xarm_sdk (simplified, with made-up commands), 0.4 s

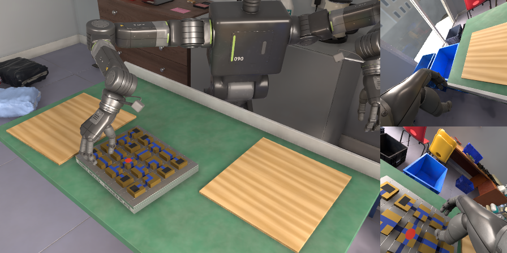R 513 -523 63, 0 0 -100, 63 -78 0, 43, tips 15 17 124, 24 76 126, 7 74 125, -10 43 56, -22 42 51. L 524 251 141, 0 0 -100, -100 2 0, 38, tips 15 -20 124, 24 -73 126, 6 -73 126, -10 -40 66, -22 -39 60. Base. Camera 1321 -334 704, -82 7 -57, 9 100 0
right.set_servo_cartesian([513.0, -522.7, 62.5, -180.0, 0.1, 38.8])
right.set_gripper_position(382)
right.move_thumb(14.6, 16.8, 124.1)
right.move_index(23.8, 75.5, 125.6)
right.move_middle(6.7, 74.4, 125.4)
right.move_ring(-10.1, 42.7, 55.8)
right.move_little(-22.0, 41.9, 50.9)
left.set_servo_cartesian([523.7, 250.9, 141.2, -179.9, 0.2, -91.0])
left.set_gripper_position(334)
left.move_thumb(14.8, -20.5, 124.3)
left.move_index(23.9, -73.5, 125.6)
left.move_middle(5.8, -72.9, 125.8)
left.move_ring(-9.8, -40.3, 66.0)
left.move_little(-21.6, -38.7, 59.5)
base.move(0.0, 0.0, 0.0)

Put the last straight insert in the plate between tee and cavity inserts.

right.set_servo_cartesian([513.3, -523.0, 71.3, -180.0, 0.1, 38.8])
right.set_gripper_position(348)
right.move_thumb(14.6, 19.2, 124.1)
right.move_index(23.8, 74.0, 125.6)
right.move_middle(6.8, 73.7, 125.4)
right.move_ring(-10.0, 40.5, 64.0)
right.move_little(-21.0, 38.8, 58.3)
left.set_servo_cartesian([523.9, 250.9, 141.1, -179.9, 0.2, -91.0])
left.set_gripper_position(333)
left.move_thumb(15.5, -19.8, 124.3)
left.move_index(24.0, -73.5, 125.6)
left.move_ring(-9.8, -40.3, 66.1)
left.move_little(-21.4, -38.8, 59.6)
